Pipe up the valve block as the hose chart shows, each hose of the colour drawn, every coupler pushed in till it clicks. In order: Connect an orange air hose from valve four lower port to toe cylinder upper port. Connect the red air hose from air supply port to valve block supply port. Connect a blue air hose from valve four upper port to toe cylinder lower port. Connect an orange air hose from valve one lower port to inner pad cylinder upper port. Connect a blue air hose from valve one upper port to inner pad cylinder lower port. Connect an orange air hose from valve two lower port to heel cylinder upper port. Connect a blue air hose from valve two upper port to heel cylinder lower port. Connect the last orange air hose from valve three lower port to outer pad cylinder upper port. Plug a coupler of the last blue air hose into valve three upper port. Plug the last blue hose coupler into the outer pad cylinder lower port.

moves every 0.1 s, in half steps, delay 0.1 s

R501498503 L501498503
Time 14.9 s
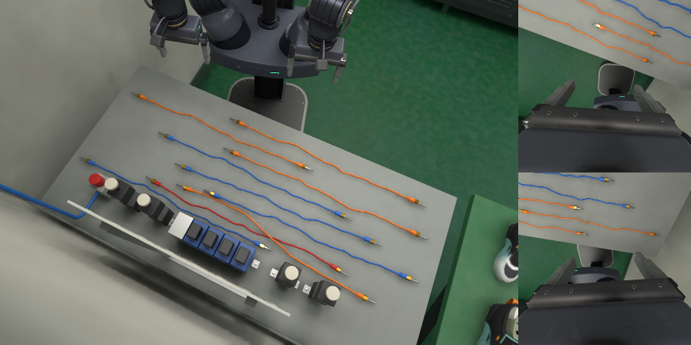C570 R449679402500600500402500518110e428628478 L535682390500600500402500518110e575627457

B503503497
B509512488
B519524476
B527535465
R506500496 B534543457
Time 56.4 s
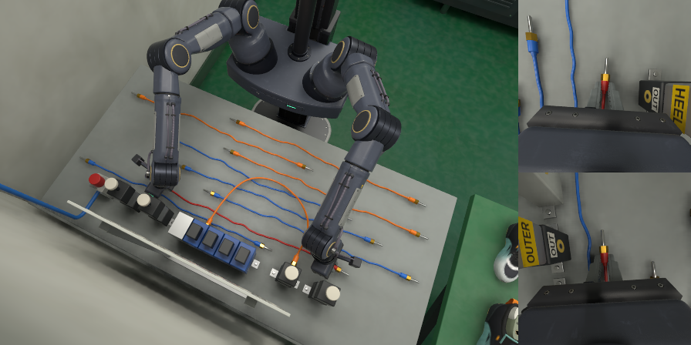C570 R414762340465592518545500589013e439678402 L558762273534592481451500413013e570675348

R516444515 L500438522
R528420534498496499500 L509418544500504500500
R536422557498492499500 L518422565500508500500e541420543
R543432578500488500500e490416567 L529434582500510500500e553416557
R548444589503486499500 L536444593500514500500
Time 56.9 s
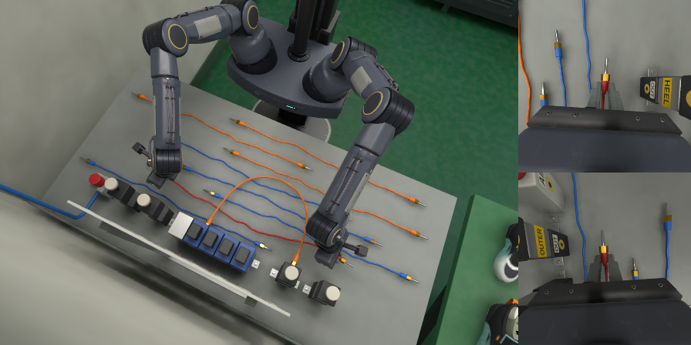C570 R419749346464592516542501591013e439664409 L560749281534592480449500414013e576661355

R549452596503484499500 L540452598502516501500
R549452596501484498500 L540452598502516501500
R555450593500480500500 L538450598502518501500
R556448590500476500500 L532448597500522500500
R555450574503470499500e513454578 L520450589501528498500
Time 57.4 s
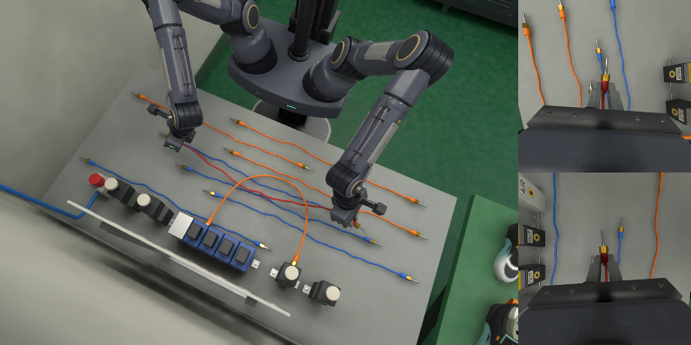C570 R434734371462592509526501597013e441640435 L570734308529592474436499423013e591637381

R556452555503464499500 L507454578501534498500
R550460532502460501500 L491460558502538501500
R544468514500460500500 L483468545502538501500
R540470509501460498500 L477470538500538500500
R536470507501458498500 L471470538500538500500
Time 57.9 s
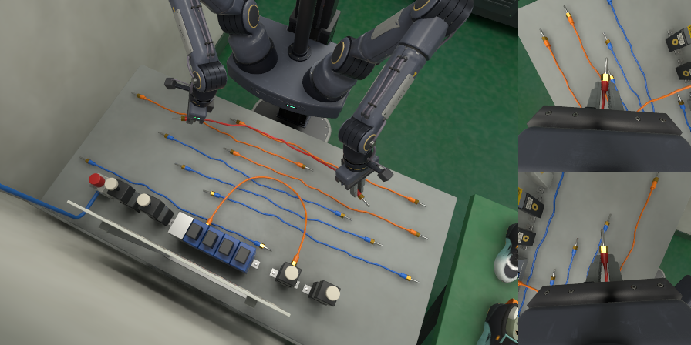C570 R445725382460592498496500600013e444634447 L570725323521592467417500444013e596631398

R517472506500460500500 L452472535500538500500
R494476504500460500500 L430474533500538500500
R463480501500464500500 L406478529500534500500
R442484501500470500500 L393484524500528500500
R428488498500474500500 L385488521500526500500
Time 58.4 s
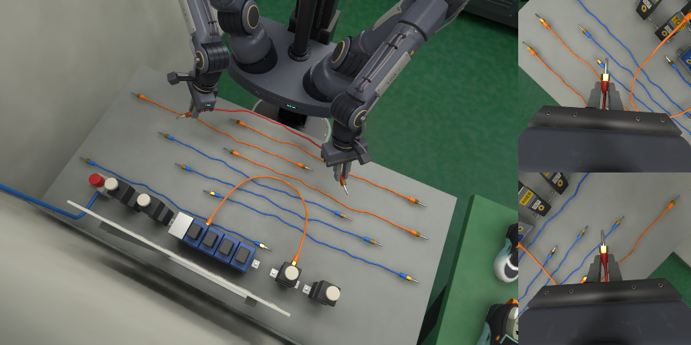C570 R447718382464592485461500592013e445631458 L555718331510592462403500475013e597628405

R425488500498476499500 L383490520500524500500
R425488500498476499500 L383490520500524500500e464514442
R423488501499476502500 L384488518500524500500e459516439
R423490501499476502500 L384488518501522503500
R425490500500476500500 L384490518499522502500
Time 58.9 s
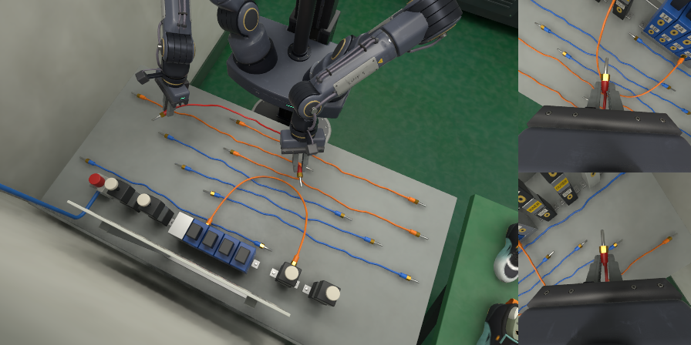C570 R428716382468592477442500581013e445630467 L525715336502592461400501496013e589631392

R424494497500474500500 L383494516500524500500
R426500491499474502500 L382500511500524500500
R427512483499476502500 L385514504499524502500
R430524476499476502500 L388526496499522502500
R437540468500478500500e442536467 L396538486499522502500e420546451
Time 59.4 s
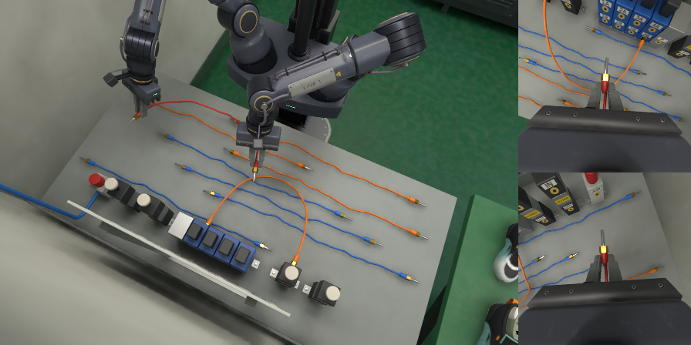C570 R408716379474592470425500566013e441632467 L495715339494592462401500517013e571637379

R443550459500478500500 L401550480500520500500e420554451
R449560453500480500500 L410560472499520502500e423560456
R455566449499480502500 L414568467499518502500
R457570450499482502500 L419570465499518502500
R459570450499484502500 L425572465499516502500
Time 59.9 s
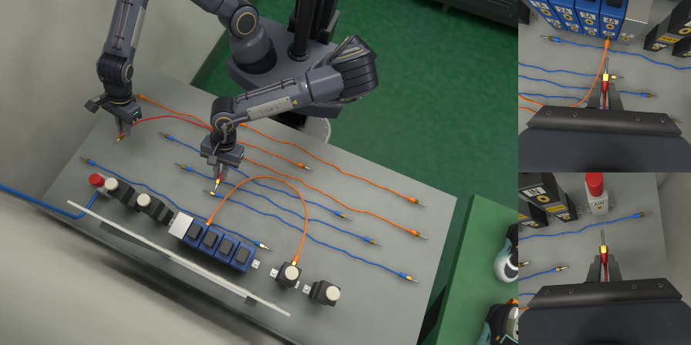C570 R393730368480592466414500551013e426644457 L469729333487592464406500534013e550651367

R468568456499488502500 L444570466497512501500
R479564464 L465566469
R489558472 L480560473499504502500
R493548480 L491550479
R498528489 L499530487
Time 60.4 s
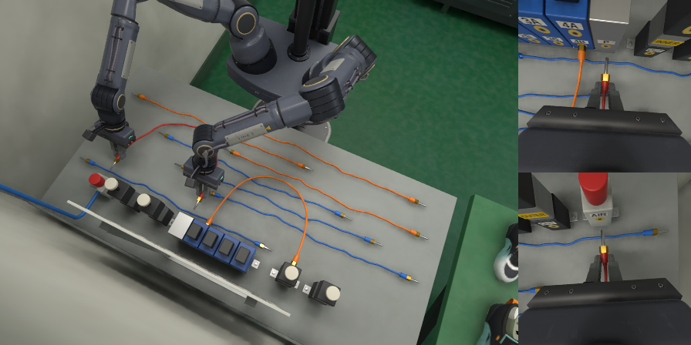C570 R385748357483592464410500543013e416658445 L455747325484592465410500543013e537666362

R501508496500498500500
hold
hold
hold
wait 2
L504498500
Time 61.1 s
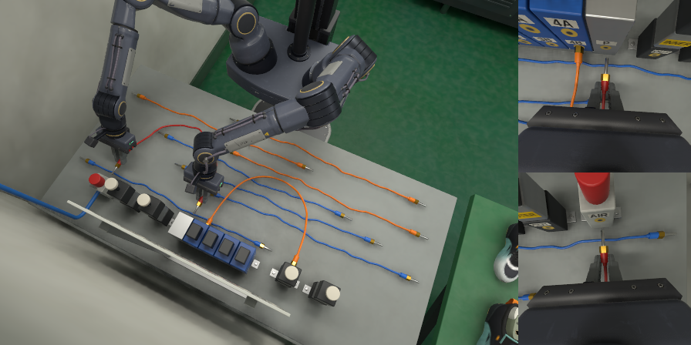C570 R384752356483592464409500542013e415661443 L454751323483592465410500543013e536668361

R504496501 L505500498
hold
hold
hold
R498498489 L498498489e497516492
R494498476 L494500476
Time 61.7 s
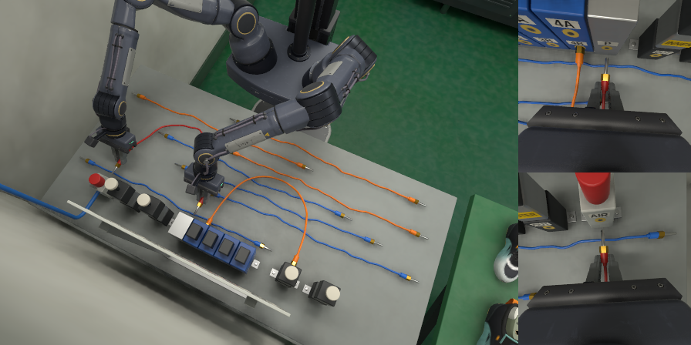C570 R384752356483592464409500542013e415661443 L454752322483592465410500543013e536668361

R492498471 L494502472
R492496476 L492500476
R488496474 L489496472
R485496466498500499500 L485496466498498499500
R481496459 L481498459
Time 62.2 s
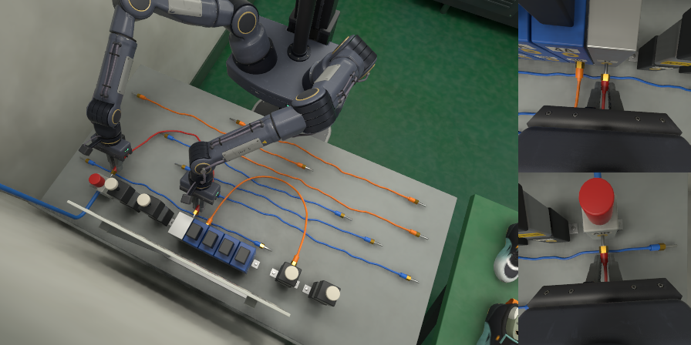C570 R382752349484592465409500542013e415665438 L452752316484592466410500543013e533674359

R479498454 L481500454
R483496461 L483498459
R488498474
L493500480
R493496485 L494500483
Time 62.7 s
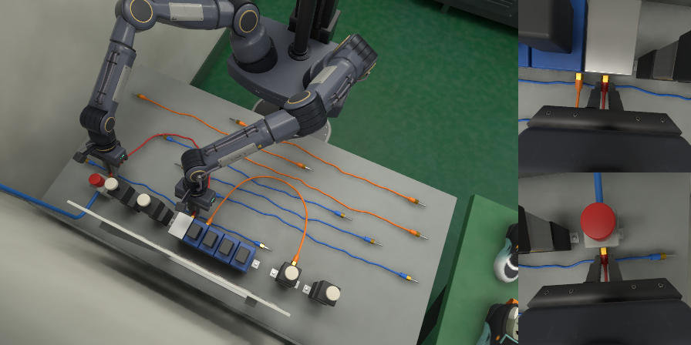C570 R379752344485593466409501542013e414671432 L450751311485593466409501542013e528680360

R497496492 L497500490
R501496503e496490518 L503500499
R503496503 L504500501
hold
hold
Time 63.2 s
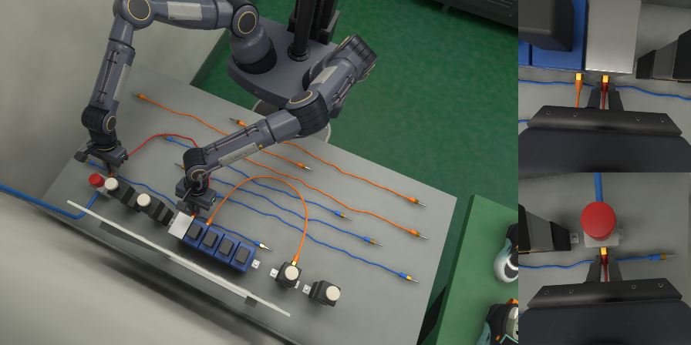C570 R379752344484592465409501542013e414669434 L450752311484592464409501542013e530677359

R502496501497500501513 L503500499500500500513
hold
hold
hold
hold
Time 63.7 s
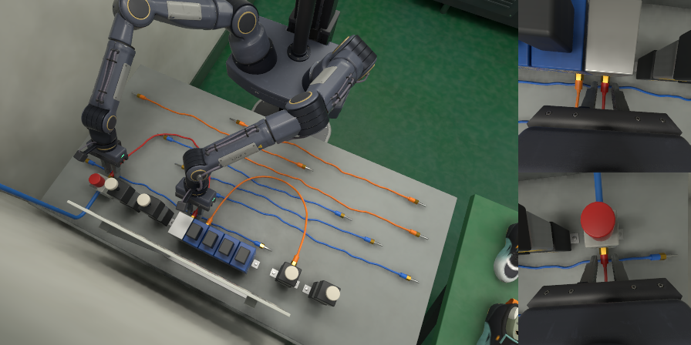C570 R379752344484592464409501542026e414669435 L450752311484592465409501542026e530677360

hold
hold
R505468508 L505480504
R508436518500502500508 L507460509499500502488
R516416538500510500500 L513444518
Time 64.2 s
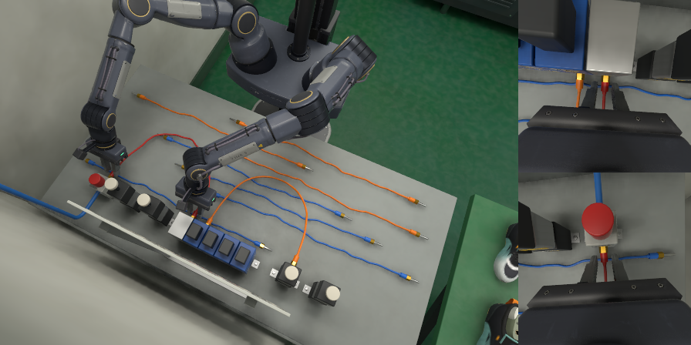C570 R380745346483592464410501543026e415665438 L450748312484592464409500542026e531675360

R519416556500516500500 L517442522e523468502
R520414572500524500500 L527440530
R515422574502530501500 L537442538
R505442560502536501500 L542440542
R495468541500540500500 L546444537498500499500
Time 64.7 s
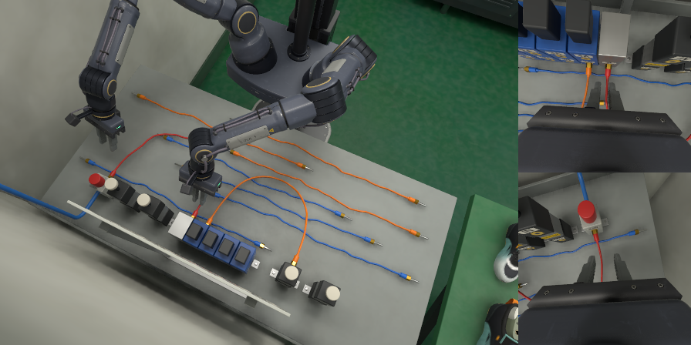C570 R383727361476592468419500559034e422650449 L456735319483592464409500542014e538665361

R484490524501542498500 L557454524497500501500
R482500514501540498500e503504482 L569466511497500501500
R481506510502540501500e500508478 L576482492497500501500
R479506509501540503500 L576496480495500502500
R479504509500540500500 L573506470495500502500
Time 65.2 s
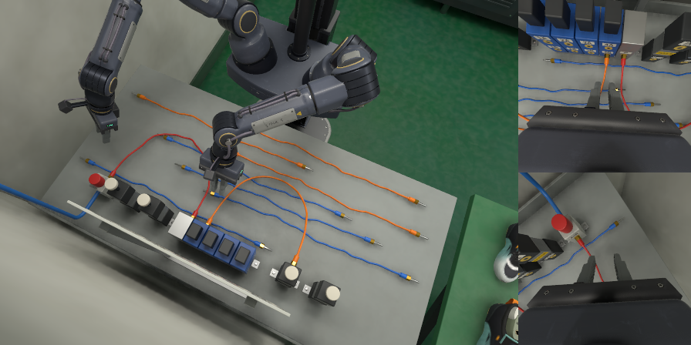C570 R378726366466592480449500586034e426646447 L473726321482590461409500542014e557651365

R479504511500542500500 L575510466495500502500e560494495
R481504512500542500500 L570516462497500503500
R481506510500540500500 L564522460497500503500
R479506511500540500500 L552530458496500500500
R479506511500540500500 L540538455496500500500
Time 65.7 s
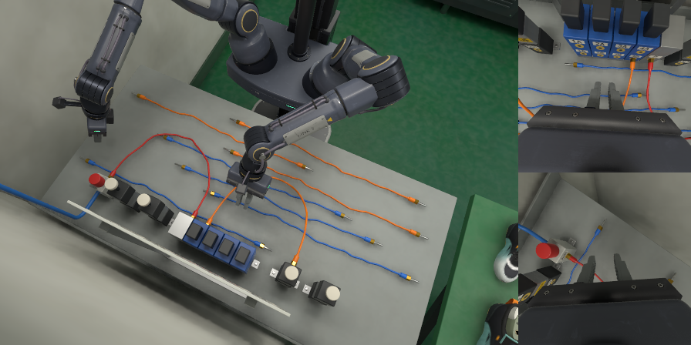C570 R373728368462592492480500598034e427648441 L489730312480588458409500542014e568650364

R479506511500540500500 L525546456
R479506511500540500500 L513550456
R478512507500540500500 L502552460
R475522499500538500500 L498550461499500502500
R467546485502534501500 L499542468
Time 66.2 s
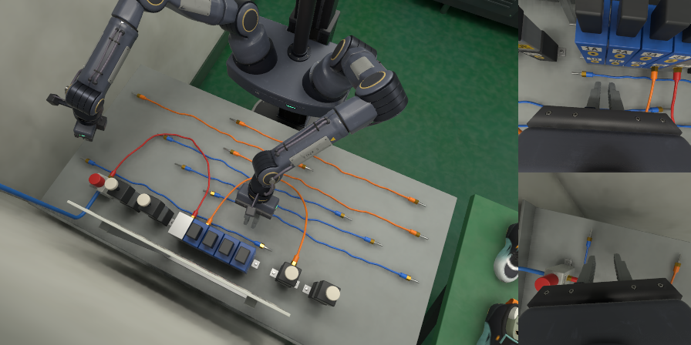C570 R366731370462592507520500598034e426655431 L493744299480588457409500542014e568658357

R465566469502528501500 L498528476
R466580459499520502500 L500514489
R467578458499512502500
R473568464499508502500 L501498503
R478556468499506502500
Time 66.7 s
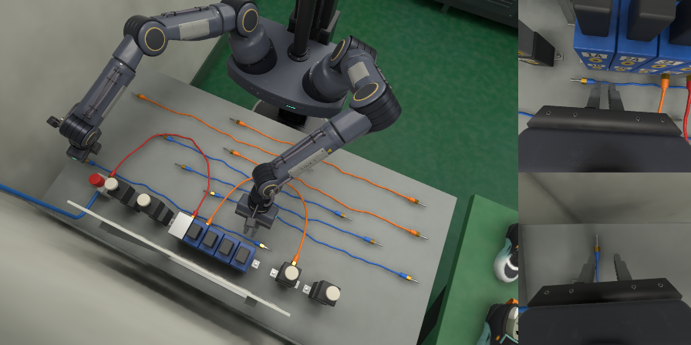C570 R357750360464592515537500593034e422679415 L493749296479588456409500542014e567661355

R487532482
R496512494
R501496503
hold
hold
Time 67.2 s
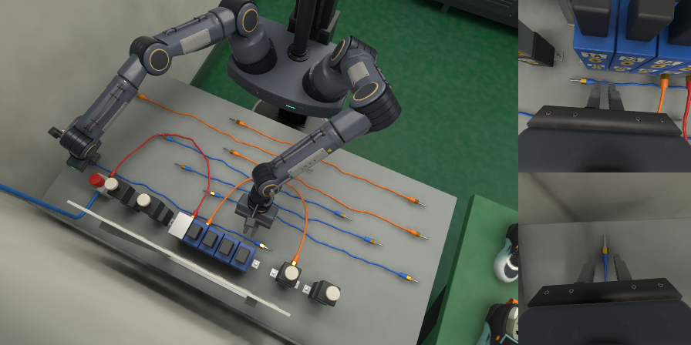C570 R355754358464592515538500593034e422687411 L492748296479588456409500542014e566661355

hold
L494514483
L487530467e481544476
L487544467e479548475
L493544480e482540480
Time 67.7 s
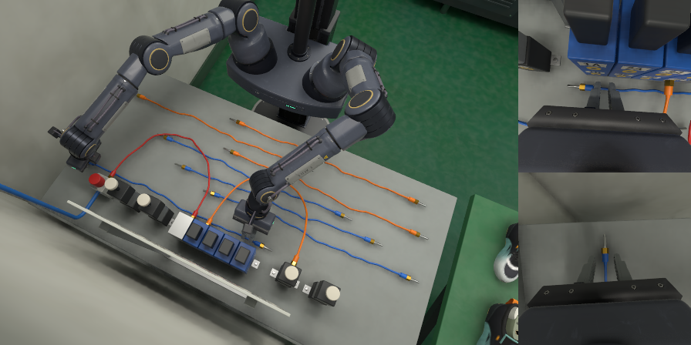C570 R355754358463592515538500593034e422687412 L490753292479588457409500542014e565665353

L497540492e485530488
L502534501e490522492
L509520516501500498500e499506497
L516508532503500497500
L520500538505500498500
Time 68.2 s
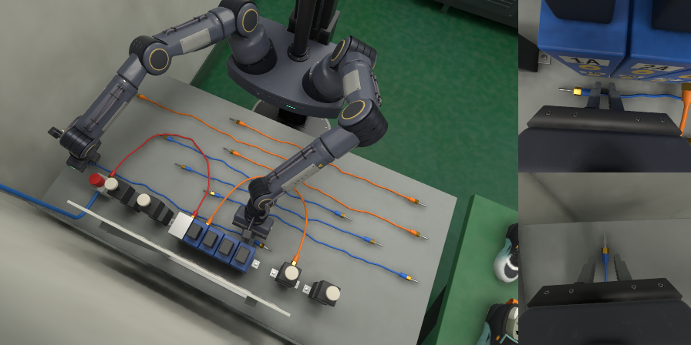C570 R355754358463592515538500593034e422686412 L491761293480588457409500542014e563670351

L520500538507500498500
L514500525
hold
hold
hold
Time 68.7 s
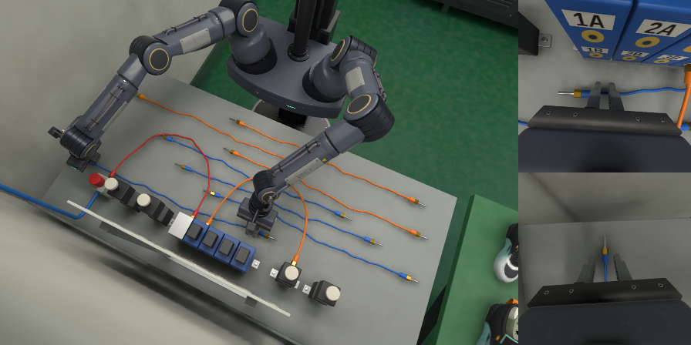C570 R355754358463592515538500593034e422687412 L493762298481590460409500542014e564668352

hold
L500470500500498500520
L501444498500492500500
L505448504500480500500
L511474511501468498500
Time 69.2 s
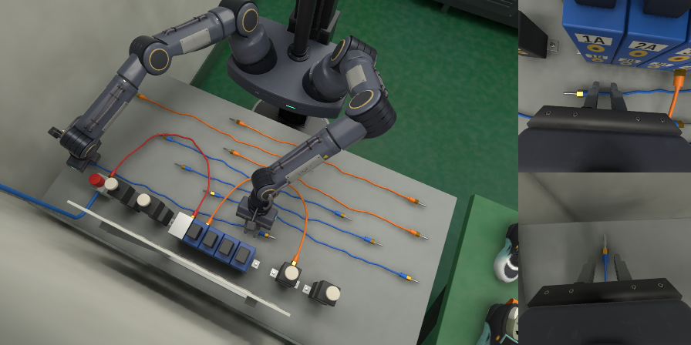C570 R355754358463592515538500593034e422687412 L493755297483590459408500539028e565665353

L514488514503462499500
L514490514502460501500
L514490514500460500500e480494507
L514490514500460500500
L515488512502460501500
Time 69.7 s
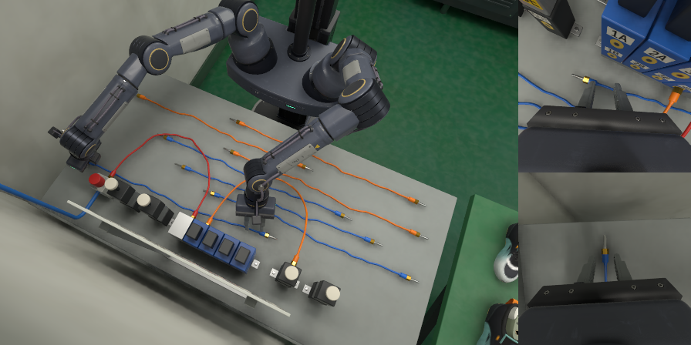C570 R355754358463592515538500593034e422687412 L497752301499590457400500502034e559660357

L515488512502460501500
L514490514502460501500
L514492514502460501500
L514494509502460501500
L511496504501460498500
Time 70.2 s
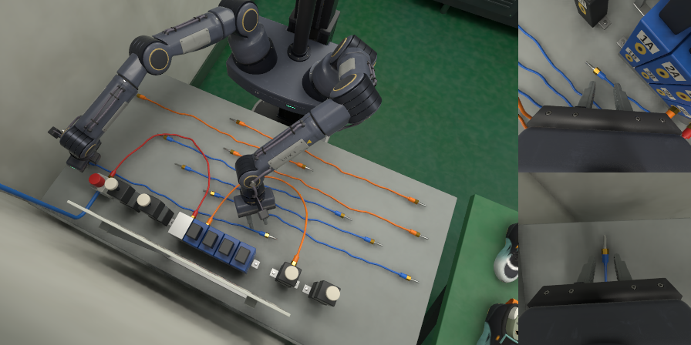C570 R355754358463592515538500593034e422687412 L500749304514591461406499466034e554659359

L507502498500460500500
L507506494502462501500
L505508491502462501500
L505508491502460501500
L506510489500460500500
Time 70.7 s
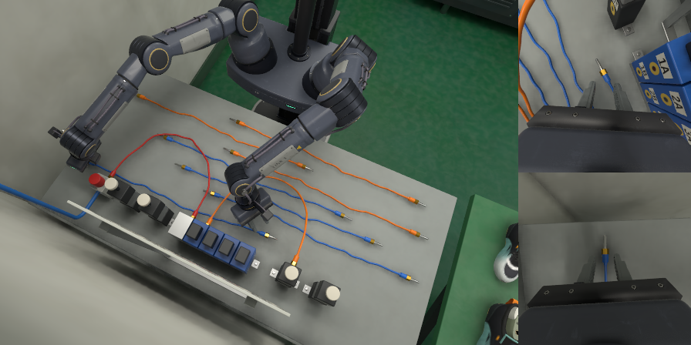C570 R355754358463592515538500593034e422687412 L501751302526591469424500435034e546664358

L504510489499462502500e478540485
L504510489501460503500e477542487
L505510487501460503500e475542488
L504508491500468500500e475536493
L504506495500476500500
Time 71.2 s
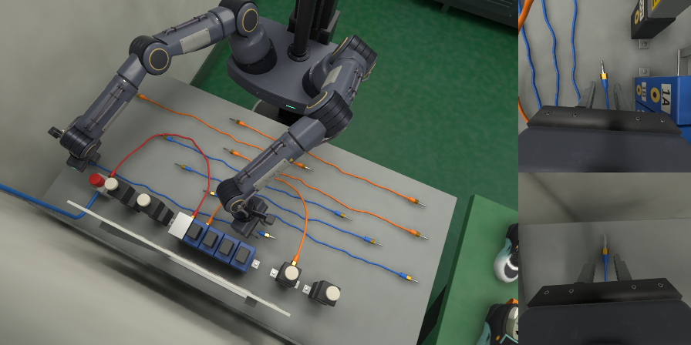C570 R355754358463592515538500593034e422686412 L502754299534592480451500413034e541673356

L503502497
hold
hold
hold
hold
R504508501496496500494 L504508501500496500494
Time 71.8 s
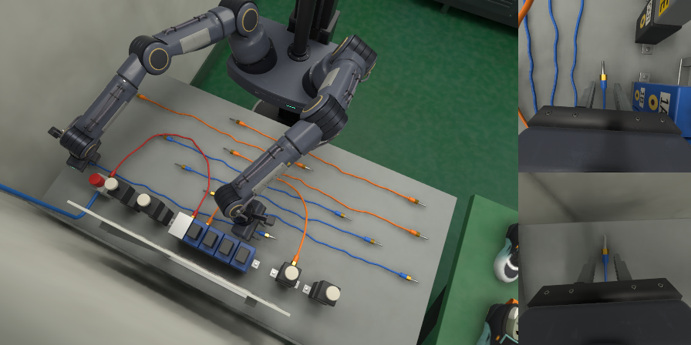C570 R355754358463592515538500593034e422686412 L502754298535592482455500411034e540675355

R506516502492492503500 L504518500500494500500
R506522502492492503500 L504526500500494500500
R504524501493494502500 L504528501499496502500
R504524501 L504526501
R504520501 L502522501
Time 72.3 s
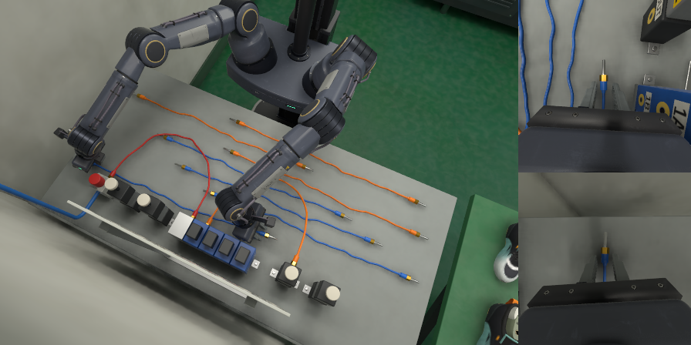C570 R355761358462592508533506594028e421682415 L503761298535592484459500409028e539678354

R504512501e496516500 L502512501
hold
hold
R501502503500500500472 L502500501500500500472
hold
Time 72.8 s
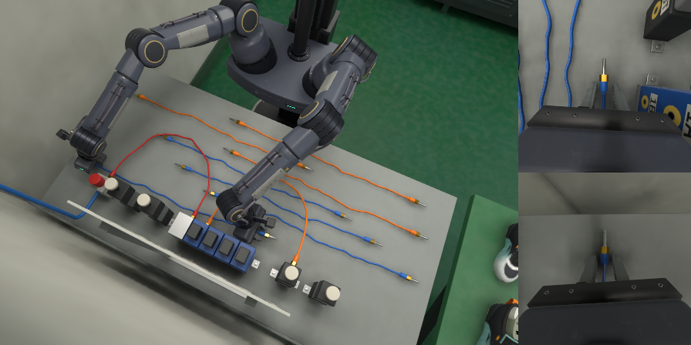C570 R355762358462592508533506594028e420683415 L502762298535592484459500409028e538679354

hold
hold
hold
hold
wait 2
R509472505 L501470509
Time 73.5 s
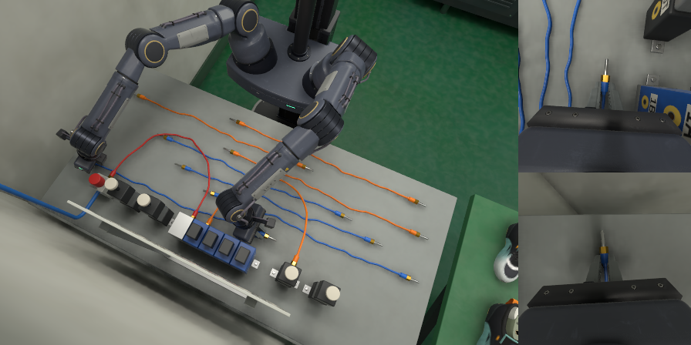C570 R355762358461592508533506594013e420684415 L502762298536592484459500409013e538679354

R518442515 L501442520
R529424537499496502500 L505428532500504500500
R540432558500492500500 L510440540500510500500
R547446580500490500500 L513458544500514500500
R552462594501488498500 L515474544500518500500e532458512
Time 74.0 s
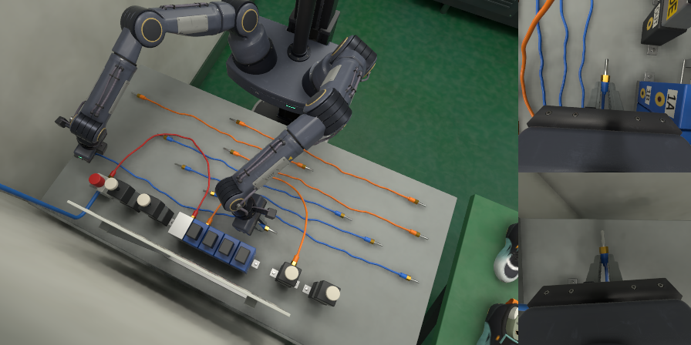C570 R361748366461592506529507596013e423662427 L503749304535592482455499411013e543665359

R555470602501486498500 L517484545500520500500
R556470600501486498500e524424590 L519484546500520500500
R555470602501486498500 L519484546500518500500
R555472602500486500500 L517484545502520501500
R554472600500484500500 L518484543502520501500
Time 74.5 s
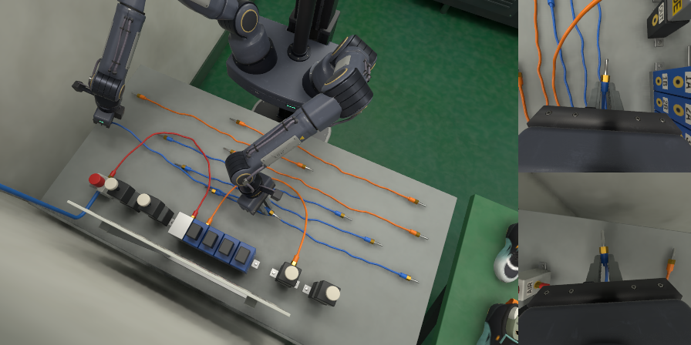C570 R374741389460592501518507598013e429644447 L507745315531592476441499419013e550656362

R555470598501484498500 L518482543500522500500
R564466591503480499500 L516480542500528500500
R569466573503474499500 L514480535500532500500
R570468546500470500500 L510480523497536501500
R567472521500470500500 L506482513497538503500e540480513
